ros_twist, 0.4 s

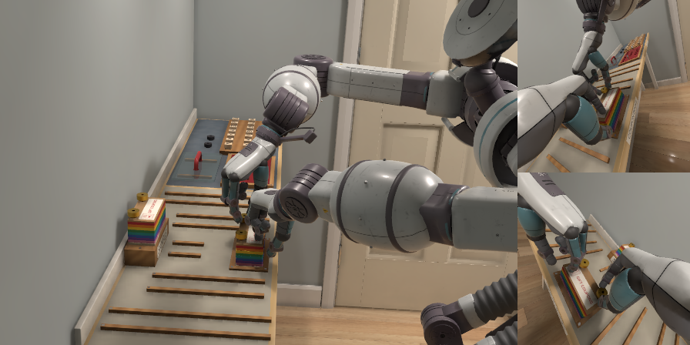R 694 140 81, -1 4 -100, 82 57 1, 7, tips 17 38 154, 28 76 155, 9 55 87. L 641 251 68, 13 -26 -96, -56 78 -29, 17, tips 22 -32 153, 23 -84 155, 9 -54 93. Base. Camera 617 1489 681, 3 -94 -35, -100 -5 4

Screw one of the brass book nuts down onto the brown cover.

right_twist: {linear: {x: 0.000, y: 0.000, z: 0.000}, angular: {x: 0.00, y: 0.00, z: 0.00}}
right_gripper: {position: 0.012}
right_thumb: {thumb_x: -0.001, thumb_y: -0.038, thumb_z: 0.007}
right_index: {index_x: -0.007, index_y: 0.037, index_z: 0.009}
right_middle: {middle_x: 0.000, middle_y: 0.000, middle_z: 0.000}
left_twist: {linear: {x: 0.000, y: 0.000, z: 0.000}, angular: {x: 0.00, y: 0.00, z: 0.00}}
left_gripper: {position: 0.016}
left_thumb: {thumb_x: 0.000, thumb_y: 0.000, thumb_z: 0.000}
left_index: {index_x: 0.000, index_y: 0.000, index_z: 0.000}
left_middle: {middle_x: 0.000, middle_y: 0.000, middle_z: 0.000}
cmd_vel: {linear: {x: 0.000, y: 0.000}, angular: {z: 0.000}}
